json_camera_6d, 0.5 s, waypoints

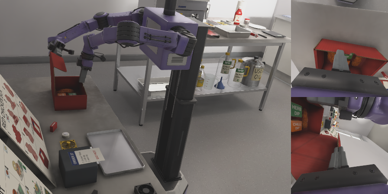R -446 -213 1573, 33 45 -83, 55 -80 -22, 2. L -333 -90 1612, -29 88 37, 33 45 -83, 0. Base. Camera 1603, 13 -89 -44
{"right": {"position": [-0.446, -0.213, 1.573], "rotation": [0.766, 0.390, 0.512, 0.554, -0.804, -0.217], "gripper": 0.002}, "left": {"position": [-0.333, -0.090, 1.612], "rotation": [0.900, 0.120, 0.419, 0.326, 0.455, -0.829], "gripper": 0.000}, "base": [0.000, 0.000, 0.000]}

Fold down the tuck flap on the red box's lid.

{"right": {"position": [-0.462, -0.196, 1.574], "rotation": [0.431, 0.709, 0.558, 0.844, -0.536, 0.029], "gripper": 0.000}, "left": {"position": [-0.335, -0.082, 1.614], "rotation": [0.902, 0.114, 0.415, 0.325, 0.453, -0.830], "gripper": 0.002}, "base": [0.000, 0.000, 0.000]}
